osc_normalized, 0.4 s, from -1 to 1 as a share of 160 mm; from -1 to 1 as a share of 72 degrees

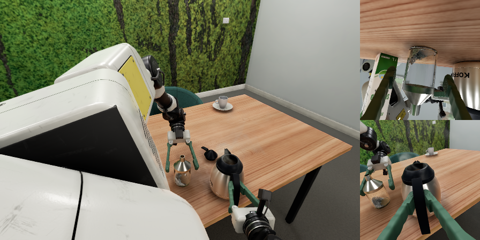R 476 443 849, 25 94 -24, 97 -26 0, 13. L 342 621 808, -15 -87 -47, 98 -17 0, 105. Camera 173 87 1360, 25 83 -51, 96 -29 0

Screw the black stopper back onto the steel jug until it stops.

[0.000, 0.000, 0.000, 0.000, 0.000, 0.000, 1.00, 0.106, 0.302, 0.149, 0.051, 0.039, 0.029, -0.52]
